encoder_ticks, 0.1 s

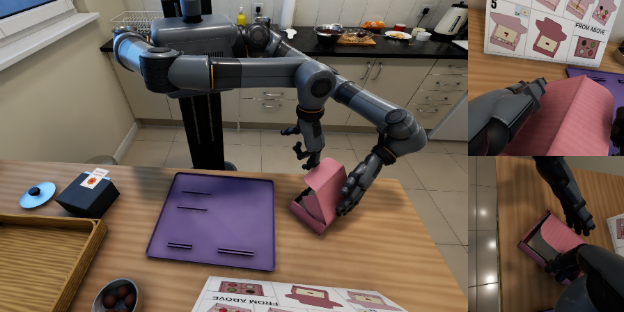R joints 101 6 -77 68 93 -84 54, 494 214 1032, -44 -23 -87, 78 39 -50, 96, tips 17 -13 122, 29 106 123, 6 107 124, -13 40 67. L joints 38 57 -20 71 107 -88 13, 583 302 963, -54 -62 -57, -84 37 39, 27, tips 58 -103 74, 33 -142 96, 6 -151 103, -22 -144 97. Torso joints 656. Camera 884 -88 1481, -66 18 -73, 27 96 -1
3200,2120,1176,2817,3105,1094,2668,96,17,-13,122,29,106,123,6,107,124,-13,40,67,2484,2693,1823,2858,3261,1043,2194,27,58,-103,74,33,-142,96,6,-151,103,-22,-144,97,656

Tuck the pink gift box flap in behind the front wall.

3201,2119,1177,2814,3106,1092,2666,96,18,-13,122,29,106,124,6,108,124,-13,40,67,2489,2690,1818,2851,3261,1035,2195,25,58,-103,74,34,-142,96,6,-148,107,-22,-144,97,655
